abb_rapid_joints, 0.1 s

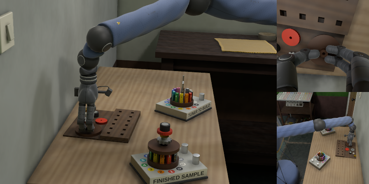R joints 101 -5 -128 46 -68 34 56, 1001 55 21, 0 0 -100, 3 100 0, 14, tips 0 -20 159, 15 17 161, -15 16 160. Torso joints 565. Base. Camera 789 1602 718, 2 -94 -33, -100 -3 4
MoveAbsJ [101.2,-4.6,-127.6,46.1,-68.1,34.1,55.6], vmax, fine, tool0;
g_MoveTo 13.8;
Set_thumb [0.0,-19.7,158.7];
Set_index [15.2,17.3,160.6];
Set_middle [-15.2,15.9,160.4];
Set_torso [565.0];
Set_base [0.0,0.0,0.0];

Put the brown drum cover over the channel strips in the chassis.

MoveAbsJ [101.3,-4.4,-127.5,46.3,-68.1,33.9,55.7], vmax, fine, tool0;
g_MoveTo 0.0;
Set_thumb [0.0,-15.6,156.2];
Set_index [15.2,13.8,158.1];
Set_middle [-15.2,14.6,158.8];
Set_base [-0.1,-0.1,0.0];
